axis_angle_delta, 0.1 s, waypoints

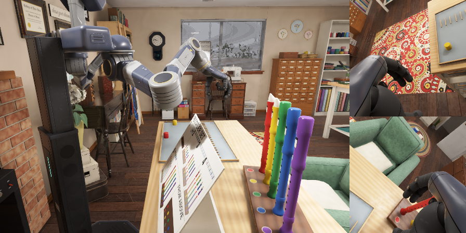R 402 -469 313, 1 -8 -100, 76 -65 6, 52, tips 15 13 124, 23 80 125, 7 80 125, -10 40 66, -21 39 59. L 444 247 329, -1 0 -100, -94 34 0, 50, tips 15 -15 124, 23 -79 126, 7 -79 125, -10 -41 66, -21 -39 59. Base. Camera -385 -968 496, 69 67 -29, 69 -72 -1

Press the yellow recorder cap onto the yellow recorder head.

right position: 3.4 6.8 -2.4; rotation: 0.10 0.01 1.00 16.3; gripper: 5.3; thumb: 0.0 0.0 0.0; index: 0.0 0.1 0.0; middle: 0.0 0.0 0.0; ring: 0.0 0.0 0.0; little: 0.0 0.0 0.0
left position: 0.0 0.0 0.0; gripper: 4.9; thumb: 0.0 0.0 0.0; index: 0.1 -0.1 0.0; ring: 0.0 0.0 -0.1; little: 0.0 -0.1 -0.1
base: 0.0 0.0 0.0
